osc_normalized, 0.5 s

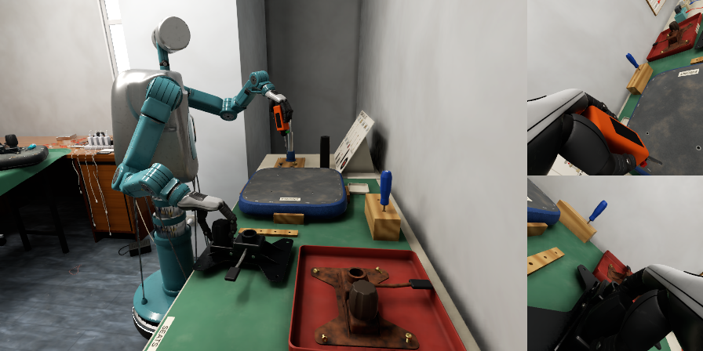R 189 -607 92, 29 -16 -94, 83 -45 33, 48, tips 15 11 124, 24 74 125, 6 74 126. L 527 -62 293, 9 -15 -98, -52 84 -17, 36, tips 16 -22 124, 21 -73 126, 4 -74 125. Base. Camera 140 -1341 492, 21 92 -32, 97 -24 -5

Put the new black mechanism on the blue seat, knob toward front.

[-0.003, 0.001, 0.221, -0.006, -0.013, 0.000, 0.31, 0.000, 0.000, 0.000, 0.000, 0.000, 0.000, 0.000, 0.000, 0.000, 0.000, 0.000, 0.000, 0.000, 0.000, 0.000, 0.56, 0.000, 0.000, 0.000, 0.000, 0.000, 0.000, 0.000, 0.000, 0.000, 0.000, 0.000, 0.000]
